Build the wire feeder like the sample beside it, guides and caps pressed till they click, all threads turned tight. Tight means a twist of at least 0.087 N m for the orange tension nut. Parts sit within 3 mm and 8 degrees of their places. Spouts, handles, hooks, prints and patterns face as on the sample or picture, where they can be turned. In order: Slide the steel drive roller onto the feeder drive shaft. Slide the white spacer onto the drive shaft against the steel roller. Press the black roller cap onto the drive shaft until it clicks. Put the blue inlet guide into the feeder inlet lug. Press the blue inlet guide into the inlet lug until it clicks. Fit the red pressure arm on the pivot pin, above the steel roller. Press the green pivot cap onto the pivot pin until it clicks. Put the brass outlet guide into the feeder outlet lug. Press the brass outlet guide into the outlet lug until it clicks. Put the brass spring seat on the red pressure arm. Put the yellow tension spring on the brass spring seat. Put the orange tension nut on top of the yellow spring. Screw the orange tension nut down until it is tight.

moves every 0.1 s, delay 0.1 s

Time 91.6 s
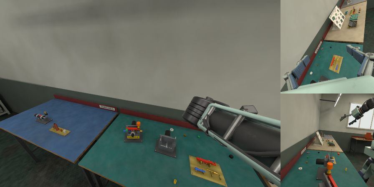C527 R590577319577556532526518405138e537516212

hold
B500499499
B499495496
B497489492
B496483488
B495479485
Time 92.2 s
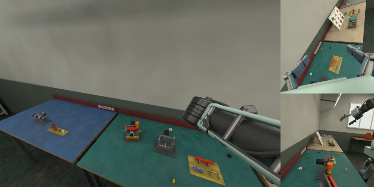C527 R591577319577555531526518405138e537516212

B494475482
B493472480
B492468477
B491466475
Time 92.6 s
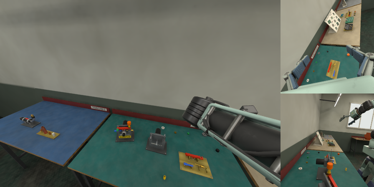C527 R591577319577555532526518405138e537516212

B491465474
B491464474
B491465474
B492466475
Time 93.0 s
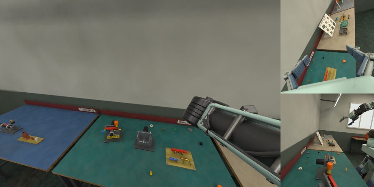C527 R591577319577556532526518405138e537516212

B492467476
B493471478
B493474481
B494478484
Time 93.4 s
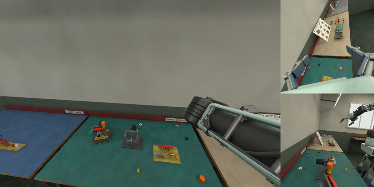C527 R590577319577556532526518405138e536516212

B496482487
B497487490
B498492494
hold
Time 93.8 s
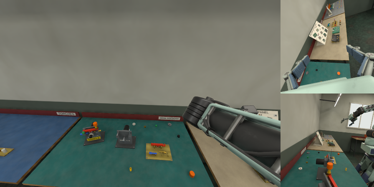C527 R590577319577556532526518405138e536516212

hold
R499501501500500500460
R499505506500499500460
R499510512499499500460
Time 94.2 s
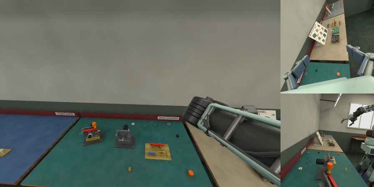C527 R590577319577556532526518405136e537516212

R497517523498498501460
R495523531498496501460
R494528536498496501460
R494530539498495502468
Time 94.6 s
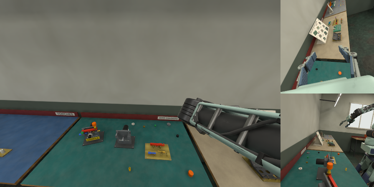C527 R589584328575557533529516406085e537512224

R494531540498495502500
R494531540498495501500
R493531540497495501500
R493531541497495502500
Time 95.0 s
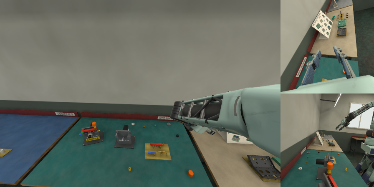C527 R586598346572560535534513407053e537509247

R493530540498495502500
R493530540498495502500
R493530540498494501500
R494531540498494501500
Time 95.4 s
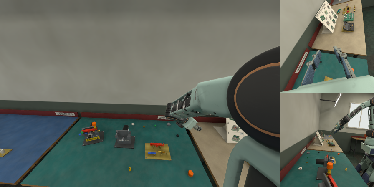C527 R583612363568563537540510409053e538512270

R494530540498495502500
R494531541498495502500
R493530541498495501500
R493530541498495501500
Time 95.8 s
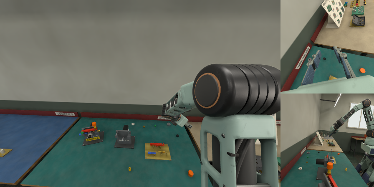C527 R580626381564566539546507412053e538520290

R493530540498495502500
R494530539498495502500
R494530541498494501500
R494531541498494501500
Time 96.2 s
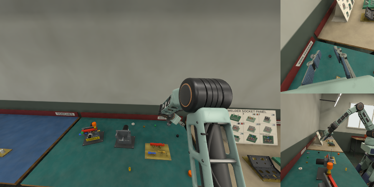C527 R577639399560570540552504414053e539531306

R493530541499495502500
R493530541499495502500
R493530541498495501500
R494530541498495501500
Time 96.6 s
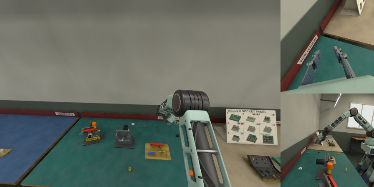C527 R575653416556572541557503418053e541547320

R494529540498495502500
R494530540498494502500
R496528533499495501500
R499524524499496501500
